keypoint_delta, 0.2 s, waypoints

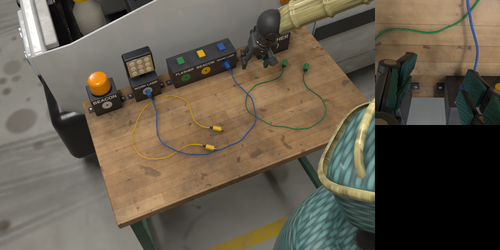R 144 1034 976, -14 95 29, -99 -11 -12, 64. Base. Camera 1148, -7 82 57, 100 9 0

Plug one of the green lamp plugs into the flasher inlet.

R540501510506501491506497518 B500500500
